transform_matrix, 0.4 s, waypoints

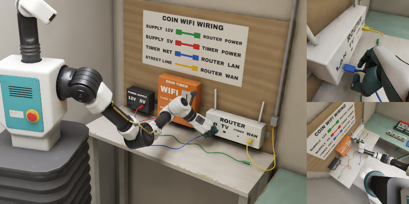R 506 -601 65, 49 -21 -85, -39 -92 0, 7, tips 17 31 107, 18 63 108, 6 43 74, -10 41 66, -22 39 59. Base. Camera -1174 -651 969, 90 17 -41, 20 -98 2
matrix: 0.779 -0.392 0.489 0.506 -0.333 -0.920 -0.206 -0.601 0.531 -0.002 -0.848 0.065; gripper: 0.007; thumb: 0.017 0.031 0.107; index: 0.018 0.063 0.108; middle: 0.006 0.043 0.074; ring: -0.010 0.041 0.066; little: -0.022 0.039 0.059
base: 0.000 0.000 0.000

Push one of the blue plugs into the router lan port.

matrix: 0.782 -0.387 0.488 0.508 -0.328 -0.922 -0.204 -0.602 0.529 -0.001 -0.848 0.065; gripper: 0.001; thumb: 0.017 0.035 0.106; index: 0.018 0.058 0.107; ring: -0.010 0.041 0.065; little: -0.021 0.039 0.059
